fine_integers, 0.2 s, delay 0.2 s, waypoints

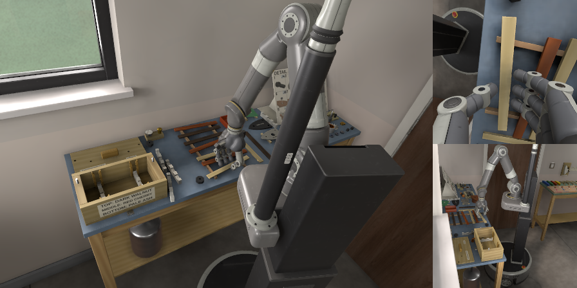R 356 153 38, -3 -2 -100, 85 52 -4, 26, tips 0 -26 175, 30 24 178, 0 24 178, -30 24 178. Base. Camera -501 416 866, 75 -17 -63, -13 -99 11
35556,15283,3759,-15287,-27219,528,2641,0,-2569,17548,3034,2391,17799,0,2402,17805,-3034,2366,17774,0,0,0

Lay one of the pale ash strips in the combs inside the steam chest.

35507,15213,2748,-15503,-27159,455,2599,0,-2586,17541,3034,2449,17795,0,2365,17796,-3034,2382,17769,0,0,9
